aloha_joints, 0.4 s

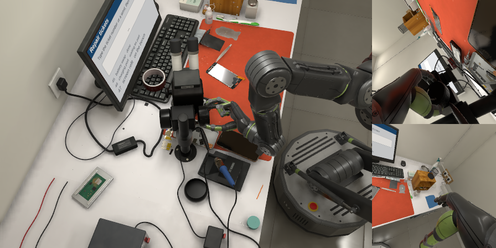R joints 139 12 -80 92 -78 102 -99, 361 27 1213, 0 0 -100, 100 0 0, 96, tips 15 -12 123, 21 106 124, 4 106 125, -13 107 122, -28 104 102. L joints -29 125 -69 133 -58 -103 91, 257 571 910, 53 85 -9, -85 53 -3, 59, tips 15 -13 124, 24 -86 125, 7 -87 125, -10 -43 56, -22 -42 51. Torso joints 324. Camera -253 904 1926, 45 -22 -87, -49 -87 -3
[-0.506, 2.190, -1.201, 2.316, -1.014, -1.793, 1.583, 0.61, 0.015, -0.013, 0.124, 0.024, -0.086, 0.125, 0.007, -0.087, 0.125, -0.010, -0.043, 0.056, -0.022, -0.042, 0.051, 2.422, 0.217, -1.395, 1.598, -1.359, 1.781, -1.720, 1.00, 0.015, -0.012, 0.123, 0.021, 0.106, 0.124, 0.004, 0.106, 0.125, -0.013, 0.107, 0.122, -0.028, 0.104, 0.102, 0.324]

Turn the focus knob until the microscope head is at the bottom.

[-0.480, 2.192, -1.182, 2.331, -0.983, -1.757, 1.556, 0.45, 0.017, -0.027, 0.123, 0.022, -0.074, 0.125, 0.007, -0.075, 0.124, -0.010, -0.042, 0.056, -0.021, -0.041, 0.052, 2.421, 0.219, -1.396, 1.600, -1.360, 1.781, -1.719, 1.00, 0.015, -0.012, 0.123, 0.021, 0.106, 0.124, 0.004, 0.106, 0.125, -0.013, 0.107, 0.122, -0.028, 0.104, 0.102, 0.324]
